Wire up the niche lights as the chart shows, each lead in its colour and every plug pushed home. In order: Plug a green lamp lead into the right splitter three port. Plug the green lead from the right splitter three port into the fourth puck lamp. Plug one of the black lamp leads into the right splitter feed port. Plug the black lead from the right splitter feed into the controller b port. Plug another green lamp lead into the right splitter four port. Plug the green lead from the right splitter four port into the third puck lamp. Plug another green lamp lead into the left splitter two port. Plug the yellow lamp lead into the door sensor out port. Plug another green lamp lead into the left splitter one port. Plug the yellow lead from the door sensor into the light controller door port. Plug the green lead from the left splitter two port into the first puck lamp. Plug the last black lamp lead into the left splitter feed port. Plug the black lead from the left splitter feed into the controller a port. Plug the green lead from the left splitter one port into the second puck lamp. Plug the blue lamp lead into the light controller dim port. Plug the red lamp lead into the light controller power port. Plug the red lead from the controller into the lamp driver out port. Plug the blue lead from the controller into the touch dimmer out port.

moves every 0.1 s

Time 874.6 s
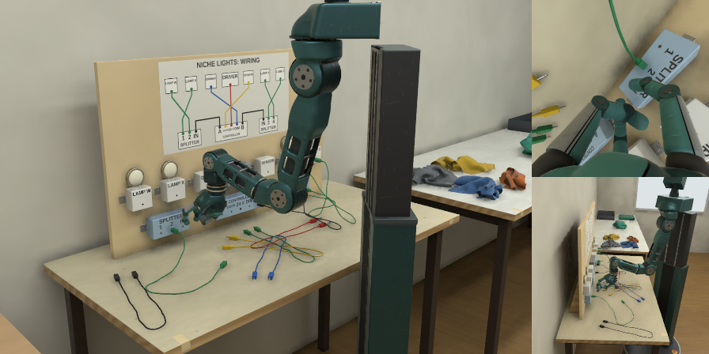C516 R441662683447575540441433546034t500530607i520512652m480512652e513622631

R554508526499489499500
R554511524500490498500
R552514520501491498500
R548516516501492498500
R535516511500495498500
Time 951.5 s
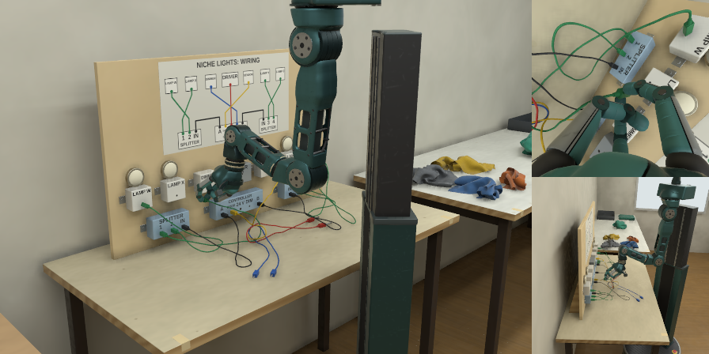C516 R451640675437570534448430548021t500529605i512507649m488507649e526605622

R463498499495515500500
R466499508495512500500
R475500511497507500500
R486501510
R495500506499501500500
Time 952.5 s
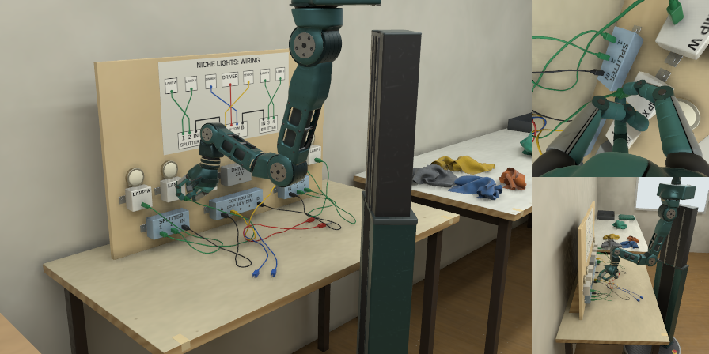C516 R436640679445573540457434562021t500529605i512507649m488507649e513603630

R499500502
R496501505
R494500507
R494500506
R494500506
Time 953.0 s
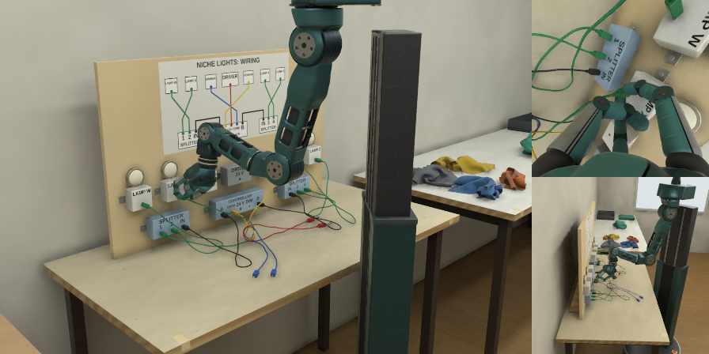C516 R434640681445573540457434562021t500529605i512507649m488507649e511602632

R494500506
R496500504
R497500502
hold
hold
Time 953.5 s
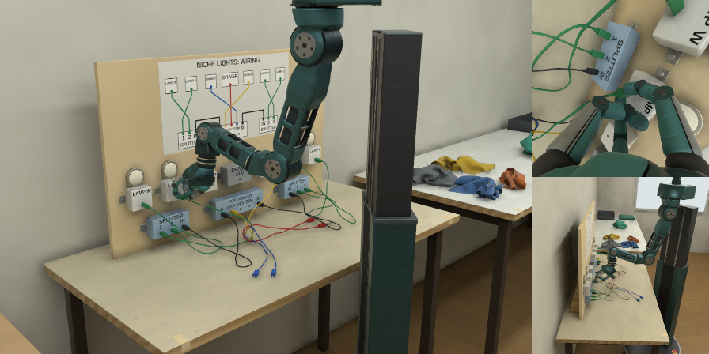C516 R433640682445573540457434562021t500529605i512507649m488507649e509602633

R493499506
R489499510
R487500512
R486499514t500500499
R487499512
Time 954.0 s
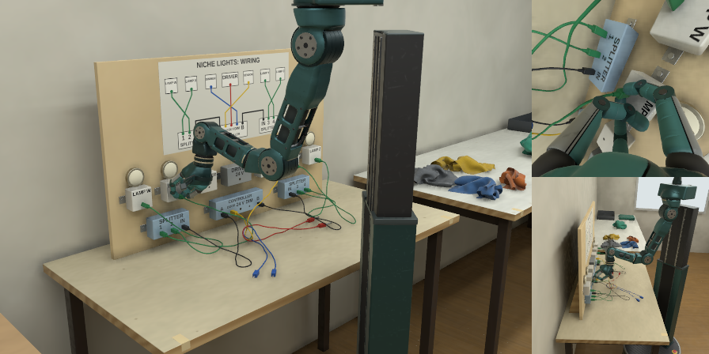C516 R431641684445574539457435562021t500529605i512507648m489507648e506600636

R489499510t500500501
R494499505
R499499500t500500502
R500499499
hold
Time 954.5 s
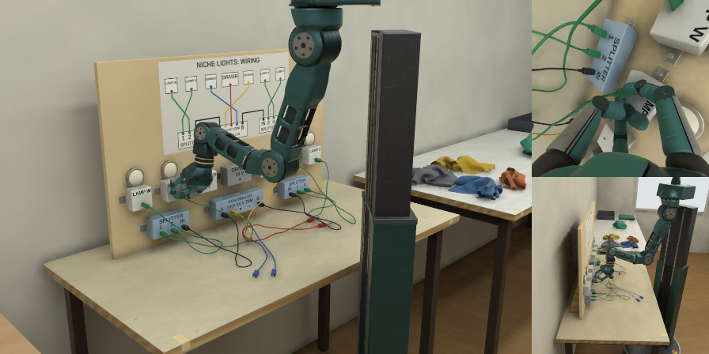C516 R431641684445573540457434562021t500529607i512507648m489507648e508601635

hold
hold
Rt500500498i499499497m501499497
Ri509505498m491505498
Rt500500499i509505498
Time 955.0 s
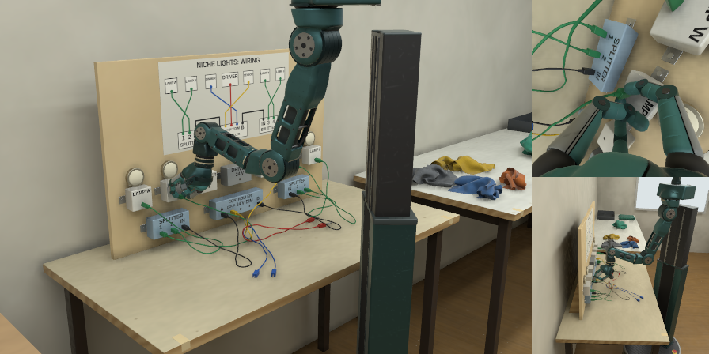C516 R431640684445573540458434562026t500529605i515509647m485509647e508601635

Ri509505498m491505498
Rt500500501i508505501m491505501
Rt500500501i503502504m497502504
Rt500500501i498499504m502499504
Ri496497503m504497503
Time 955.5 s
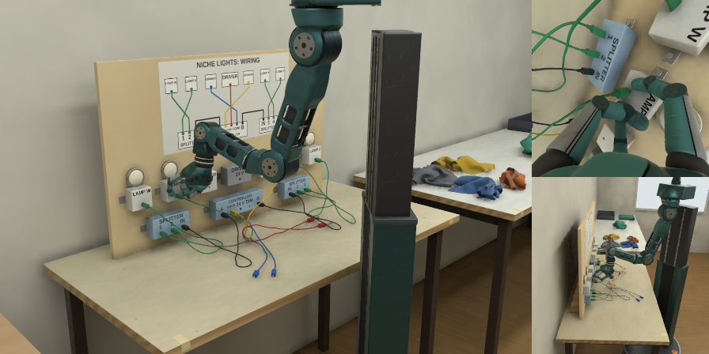C516 R431640684445573540457434562039t500530606i523514649m477513649e508601635

Ri497498503m503498503
hold
Rm500500502
hold
R501499499
R507495495500499500500
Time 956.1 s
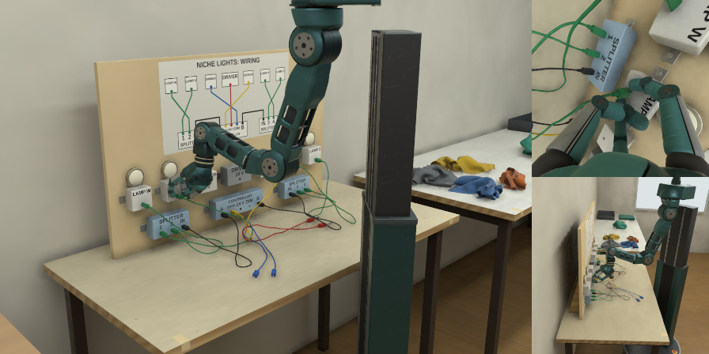C516 R431640684445573540457434562035t500530606i520512652m479512653e508601635

R516492490501497500500
R531493486502491500500
R544495482503484500500
R550502481504478500500
R550508483505474500500
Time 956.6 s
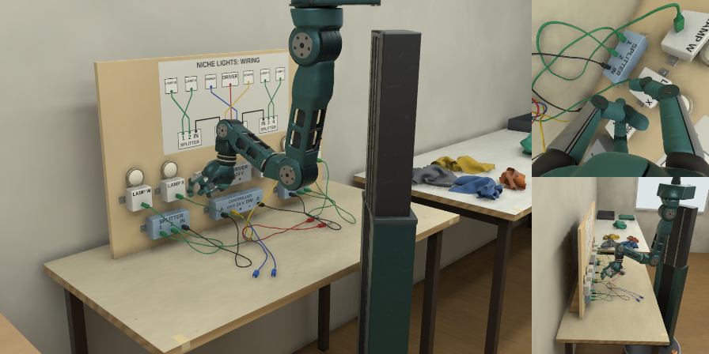C516 R449638676437571530445431548035t500530606i520512652m480512653e522605626

R547513483504472500500
R544515483504470499500
R541517483504468499500
R539518482504468500500
R537519480503467500500
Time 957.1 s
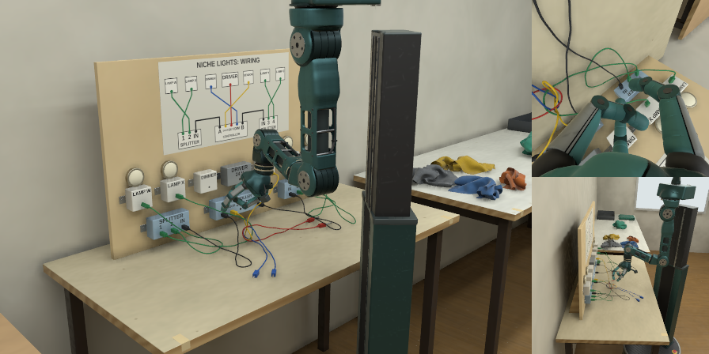C516 R470645667429570500430429511035t500530606i520512652m480512653e533605613

R535519479503466499500
R533519478503466499500
R530519477503466499500
R528519475503466499500
R527520474503466499500
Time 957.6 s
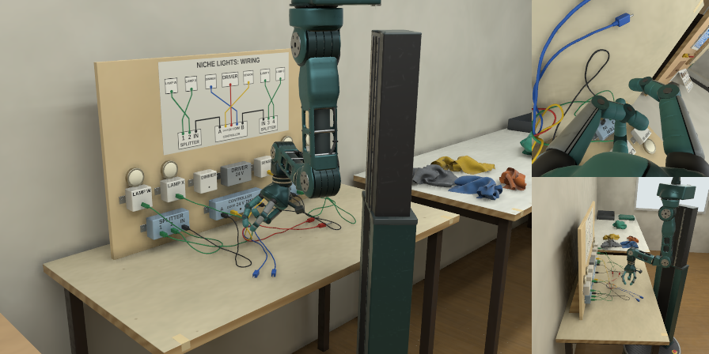C516 R490656653444572459440430461034t500529606i520512652m480512653e534605608

R525520472504466499500
R522520471504466499500
R519521470503467499500
R517522472503471499500
R511519480503479499500
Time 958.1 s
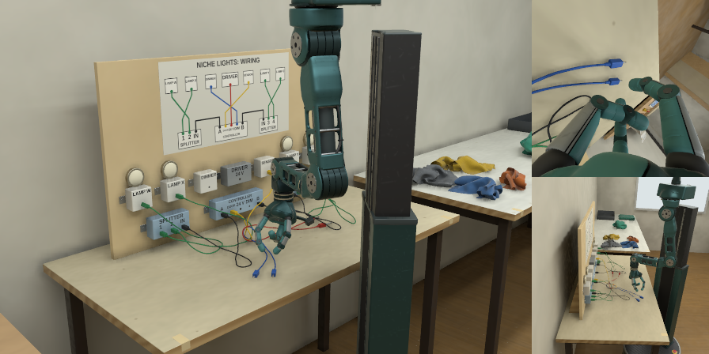C516 R503668637477575438474434429035t500530606i520512652m480512653e538603601

R506515488502488499500
R502508495501495500500
R501503498
hold
hold
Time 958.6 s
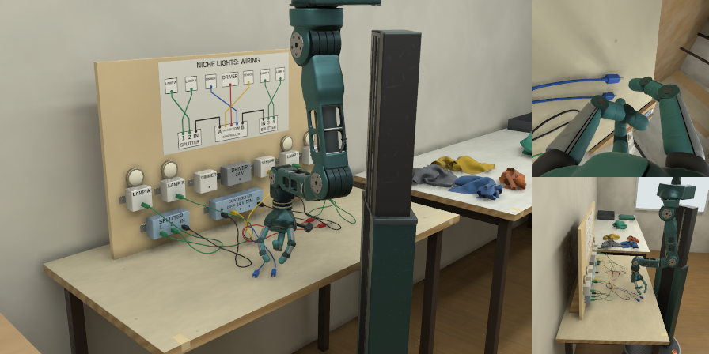C516 R505672634485576437482436426035t500530606i520512652m480512653e540603600

R498502501500496500500
R497506501500492500500
R497513501500492500500
R498519501500495500500
R499518501500498500500
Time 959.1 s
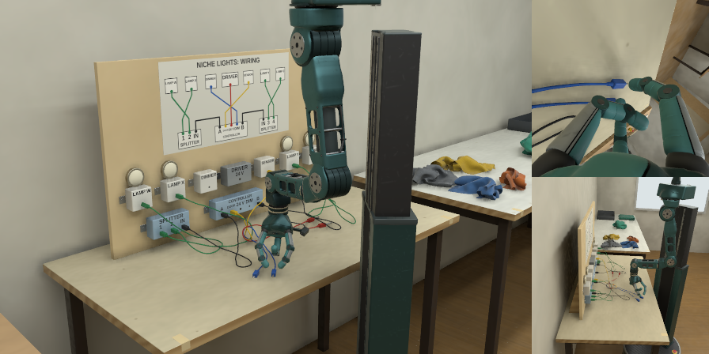C516 R504677634491576436489435424035t500530606i520512652m480512653e539604603

R500513500
R500507500
hold
hold
hold
Ri491495500m508495500
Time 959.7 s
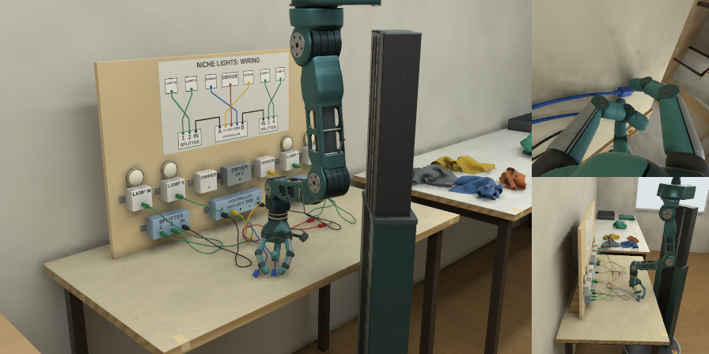C516 R504681634491576436490436424034t500529606i520512652m480512653e539604604

Ri481489490m518489491
Ri481489489m519489489
Ri481489488m519489488
Ri482490487m518489487
hold
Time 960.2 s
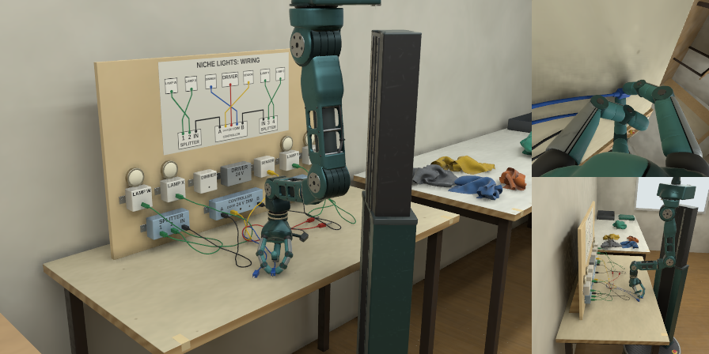C516 R504681634491576436490436424021t500530606i512507649m488507650e539604604

hold
hold
Rt500500499
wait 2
R501490502
R502478506500502500500
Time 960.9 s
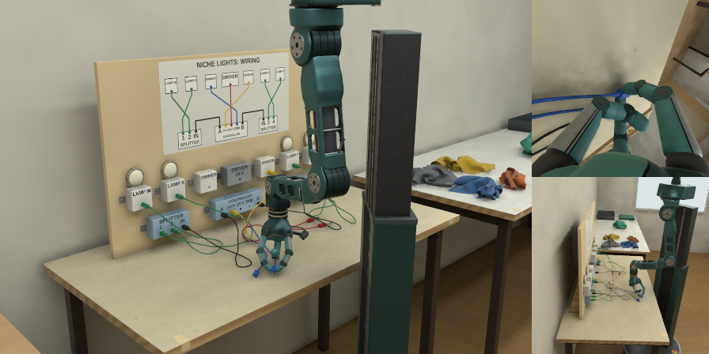C516 R504679635491576436490436424021t500530605i512507649m488507649e539604604

R505465514499509501500
R508456522498516502500
R511455530498523503500
R513460535498528503500
R512465538498531504500
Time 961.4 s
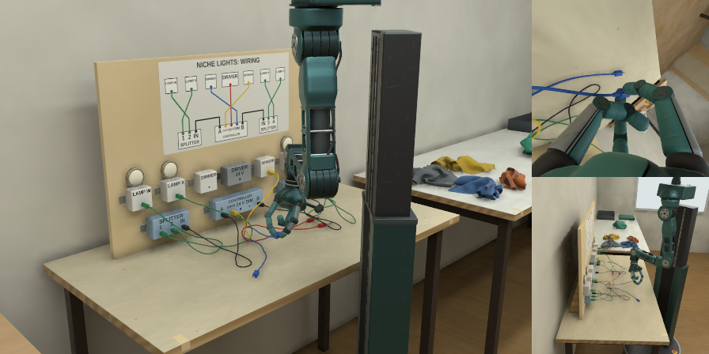C516 R508656650463574444465433435021t500529605i512507649m488507649e533604605

R512470540499532504500
R511475540499533503500
R509478540499534503500
R506480541500534503500
R505483542501534502500
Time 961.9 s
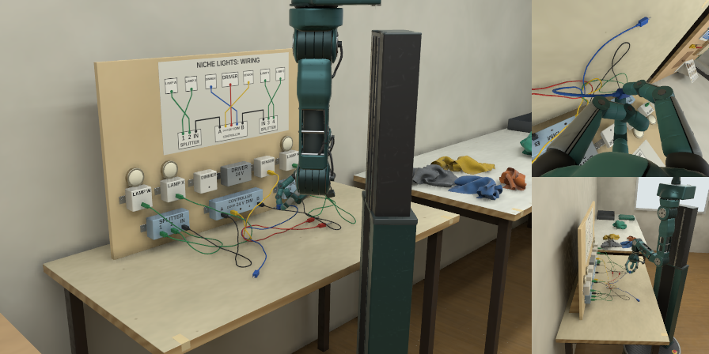C516 R512643673432570478437429467021t500530605i511507649m488507649e530605616

R502485542501535501500
R500487543500535501500
R497489544500534501500
R493492545500533501500
R488495547500533500500
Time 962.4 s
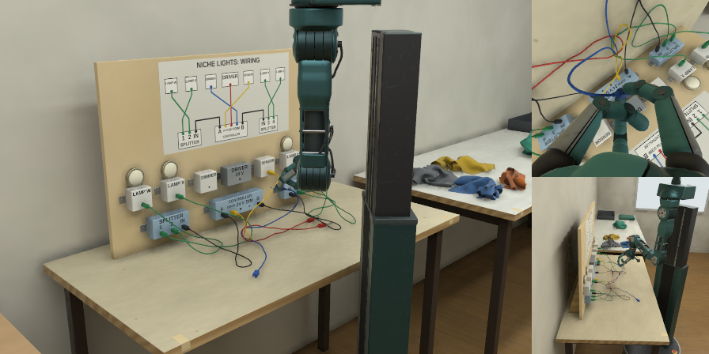C516 R511638695430569518431428506021t500529605i511507649m488507649e531605624

R485498548499532500500
R480502549498530500500
R476507549497527500500
R474516544496522500500
R474524537495517500500
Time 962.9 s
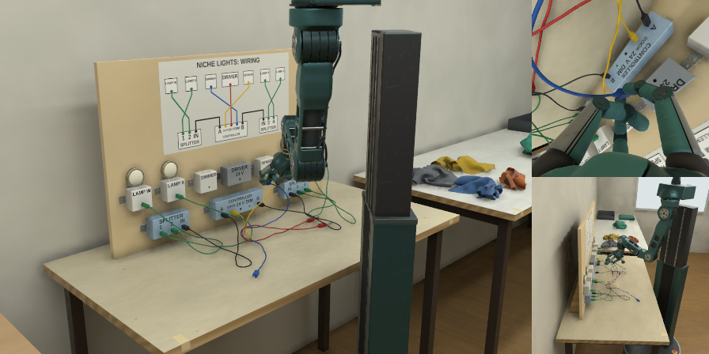C516 R498642724450572548444430545021t500530605i511507649m488507649e528603639

R480530525495511500500
R488533514497506500500
R495533506498503501500
R498531502
R500527500500501500500
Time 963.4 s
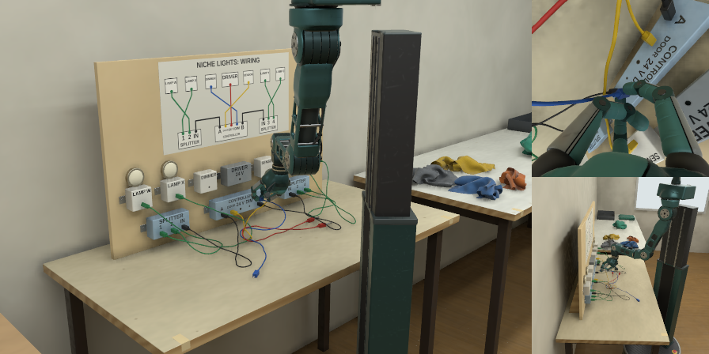C516 R493659730453574549449433553021t500529605i511507649m488507649e524601647

R499525500
R496521503
R494516507
R495509506
R497502503
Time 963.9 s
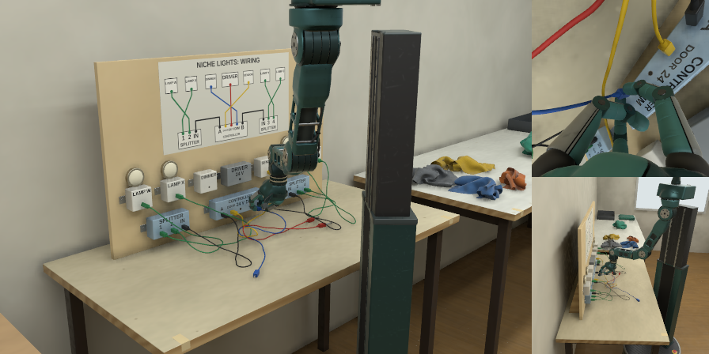C516 R491668732454574549449433553021t500530605i511507649m488507649e523599650

R497500502
R497500504
R496500505
R495499506
R494500506
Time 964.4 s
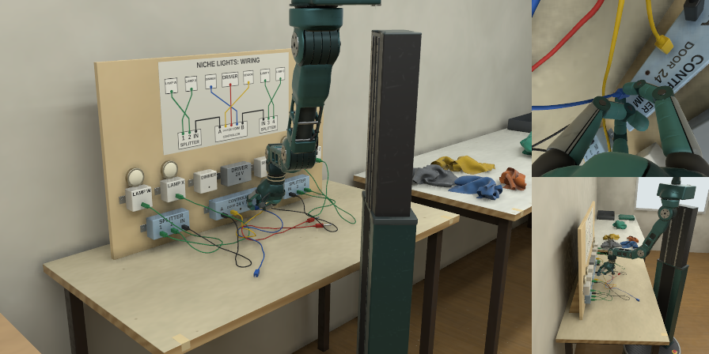C516 R489668734454574549449433553021t500529605i511507649m488507649e522598653

R495500505
R497499503
hold
hold
hold
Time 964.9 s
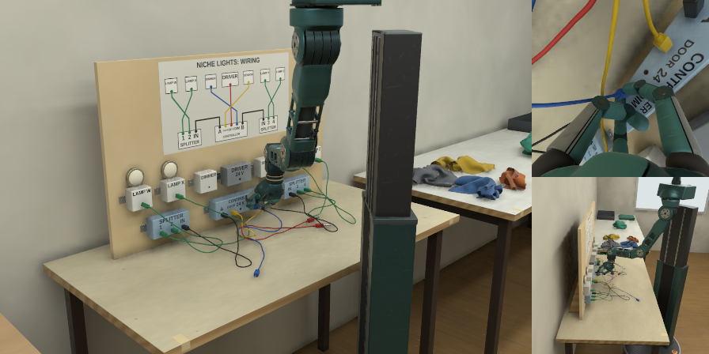C516 R488668735454574549449433554021t500530605i512507649m488507649e521597654

R494500506
R490500510
R487499514
R486499515
R487499514
